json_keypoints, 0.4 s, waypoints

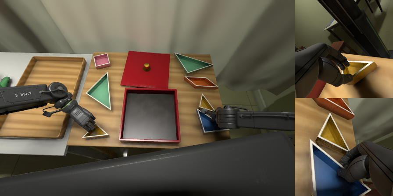R 293 -362 914, -10 11 -99, 68 -72 -15, 0, tips 13 33 104, 19 45 105, 5 45 104, -8 33 50, -18 33 45. L 334 222 952, -14 -13 -98, 72 67 -19, 17, tips 13 -24 105, 20 -54 105, 5 -54 105, -8 -34 55, -17 -33 50. Base. Head -9 62. Camera 117 -11 1570, 46 -7 -88, -16 -99 0
{"right": {"points": [305.3, -375.4, 1032.5, 286.0, -354.8, 915.5, 299.6, -369.2, 912.4], "thumb": [12.7, 32.6, 103.5], "index": [18.9, 45.1, 104.9], "middle": [4.8, 45.1, 104.4], "ring": [-8.2, 33.2, 50.2], "little": [-17.8, 33.1, 45.4]}, "left": {"points": [350.9, 236.9, 1069.4, 347.7, 234.0, 948.1, 321.2, 209.2, 955.0], "thumb": [12.7, -24.4, 104.7], "index": [19.7, -54.1, 105.5], "middle": [5.5, -53.8, 105.4], "ring": [-8.1, -33.6, 55.3], "little": [-17.3, -32.6, 50.2]}, "base": [0.0, 0.0, 0.000], "head": [-0.157, 1.080]}

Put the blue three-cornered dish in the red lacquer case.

{"right": {"points": [309.0, -370.2, 1074.4, 288.3, -350.7, 957.3, 302.7, -364.2, 954.3], "thumb": [14.0, 45.9, 97.4], "index": [17.7, 37.8, 102.0], "middle": [4.5, 38.8, 101.2], "ring": [-8.2, 33.3, 48.6], "little": [-17.7, 34.1, 43.6]}, "left": {"thumb": [12.8, -24.5, 104.7], "index": [19.6, -53.8, 105.6], "middle": [5.5, -53.3, 104.9], "ring": [-8.2, -33.0, 55.5], "little": [-17.1, -32.7, 50.2]}, "base": [0.0, -0.1, 0.000], "head": [-0.160, 1.080]}
